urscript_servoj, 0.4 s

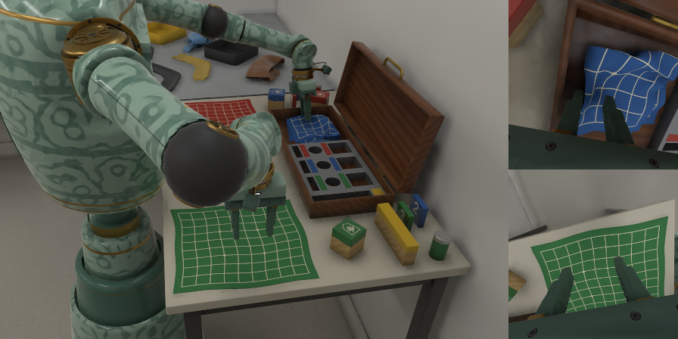R joints 103 74 -129 139 -136 81 -39, 279 -298 933, -1 0 -100, -100 9 1, 55. L joints 71 26 -80 34 -111 77 -22, 609 297 842, 8 -21 -97, -7 -98 21, 27. Torso joints 380. Base. Camera 103 -958 1537, 21 80 -56, 97 -25 1
servoj([1.7953, 1.2908, -2.2457, 2.4327, -2.3765, 1.4188, -0.6839]) # right
rq_move(128) # right
servoj([1.2315, 0.4494, -1.3978, 0.5919, -1.9350, 1.3510, -0.3828]) # left
rq_move(192) # left
set_torso([0.380])
set_base([0.000, 0.000, 0.0000])

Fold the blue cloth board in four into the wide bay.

servoj([1.7952, 1.2913, -2.2457, 2.4316, -2.3757, 1.4179, -0.6852]) # right
servoj([1.3027, 0.5518, -1.4448, 0.7843, -1.9749, 1.4373, -0.3466]) # left
rq_move(169) # left
set_base([0.000, 0.000, -0.0001])
